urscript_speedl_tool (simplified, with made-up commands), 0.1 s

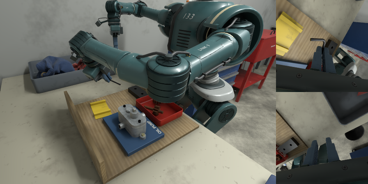R -125 243 894, 3 99 -13, -22 14 97, 20. L -126 291 599, 21 82 53, 50 -56 66, 4. Base. Camera 432, 0 51 86, 100 -1 0

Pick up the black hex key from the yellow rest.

right: speedl(in_tool([-0.070, -0.247, 0.034, 1.30, -0.01, -0.01]), a=5)
right: rq_move(208)
left: speedl(in_tool([-0.045, 0.133, -0.014, -0.41, 0.83, -0.92]), a=5)
left: rq_move(254)
set_base([0.000, 0.000, 0.00])
